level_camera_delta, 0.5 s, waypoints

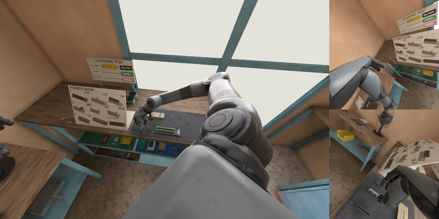R -162 652 442, 2 100 -2, -99 2 10, 23, tips 16 27 124, 25 67 125, 6 66 124, -13 40 67. L -466 292 148, 0 100 0, 70 0 -72, 96, tips 17 13 122, 29 -106 123, 6 -107 125, -18 -107 121. Base. Head -44 49. Camera 1580, 0 75 66, 100 0 0

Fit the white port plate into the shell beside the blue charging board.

R494513501501505501501t500500500i500500500r500500499 L501500500500500500500 B500500500
